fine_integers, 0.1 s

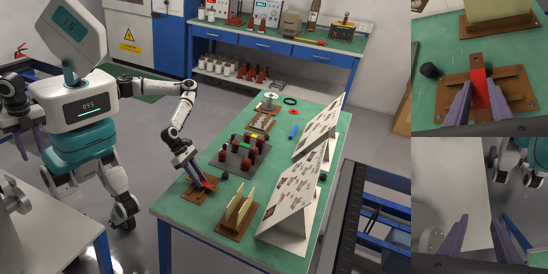R 279 -277 269, 0 0 -100, 0 100 0, 44. L 581 267 13, 63 19 -75, 28 -96 -1, 30. Base. Camera 1273 -476 938, -56 61 -56, 71 71 6
27870,-27676,26875,-23,-31414,-41,4397,58143,26692,1270,-28134,-3963,-10648,2950,0,0,0

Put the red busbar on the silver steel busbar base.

27814,-27692,26900,-23,-31422,-43,4397,58088,28986,4523,-28138,-3998,-10738,145,0,0,0
